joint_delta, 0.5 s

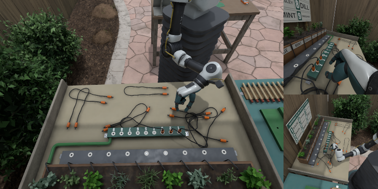R joints 4 14 96 -43 -101 123, 377 -474 118, 33 -43 -84, -56 -81 19, 15, tips 15 26 124, 15 68 125, 6 43 73, -10 41 64, -22 40 58. Torso joints 455. Base. Camera 556 -813 758, -48 30 -83, 58 81 -4

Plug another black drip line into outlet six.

R508493489488487164499t500500500i500500500m500500501r500500502l501499502 B500500500
